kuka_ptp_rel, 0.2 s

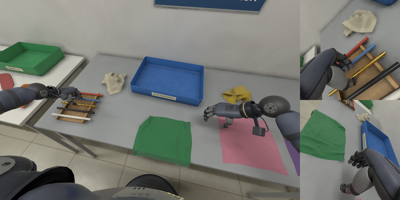R joints 21 59 -27 113 83 -69 -36, 442 -242 122, 0 0 -100, 38 92 0, 60, tips 15 9 124, 21 84 125, 4 84 125, -13 84 121, -28 87 109. L joints 40 85 -68 90 85 -25 1, 483 521 62, 0 -1 -100, -100 9 0, 24, tips 15 -27 124, 21 -66 126, 4 -66 125, -13 -66 122, -27 -69 109. Torso joints 788. Base. Head 10 52. Camera 124 13 642, 60 11 -79, 17 -98 0

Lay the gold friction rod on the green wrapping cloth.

R: GRIP(59.8)
L: PTP_REL {A1 -1.13, A2 -1.71, A3 -0.58, A4 -1.96, A5 -0.51, A6 1.70, A7 -0.39}
L: GRIP(22.2)
L: SET_thumb({thumb_x -0.1, thumb_y -1.2, thumb_z -0.1})
L: SET_index({index_x 0.0, index_y 1.4, index_z -1.1})
